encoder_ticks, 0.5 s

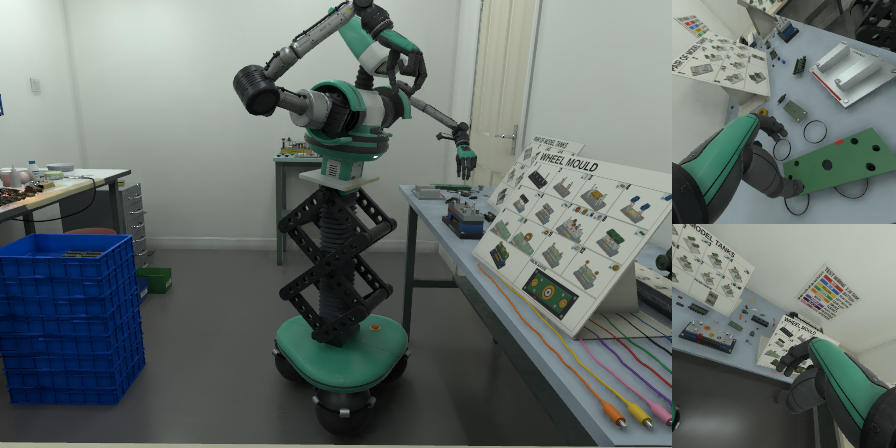R joints 73 105 -16 121 116 -89 14, 334 -344 1203, 1 0 -100, 97 26 1, 24, tips 15 27 125, 23 66 126, 6 67 125, -10 40 66, -21 39 59. L joints 53 115 -78 88 155 -65 -109, 280 572 865, 4 -1 -100, -54 84 -3, 70, tips 15 -4 125, 24 -89 125, 6 -89 125, -10 -40 66, -22 -39 59. Torso joints 220. Base. Camera 743 -1418 1164, -47 84 -26, 87 49 2
2874,3243,1867,3427,3366,1034,2211,24,15,27,125,23,66,126,6,67,125,-10,40,66,-21,39,59,2646,3351,1155,3047,3813,1308,806,70,15,-4,125,24,-89,125,6,-89,125,-10,-40,66,-22,-39,59,220,0,0,2048

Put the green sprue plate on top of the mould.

2874,3243,1866,3428,3366,1035,2211,24,15,27,125,23,66,126,6,66,125,-10,40,66,-21,39,59,2710,3342,1083,2990,3770,1204,697,70,15,-4,125,24,-89,125,6,-89,125,-10,-40,66,-22,-39,59,221,0,0,2048
